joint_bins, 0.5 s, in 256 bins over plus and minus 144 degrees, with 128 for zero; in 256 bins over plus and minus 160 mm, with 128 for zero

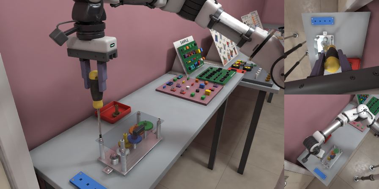R joints -19 117 -89 81 -63 94 160, 492 497 1052, -1 1 -100, 85 52 0, 33. Torso joints 590. Base. Camera 12 692 1275, 73 -52 -44, -58 -82 1

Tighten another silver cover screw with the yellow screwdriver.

127 126 131 126 126 132 99 55 128 128 128 128
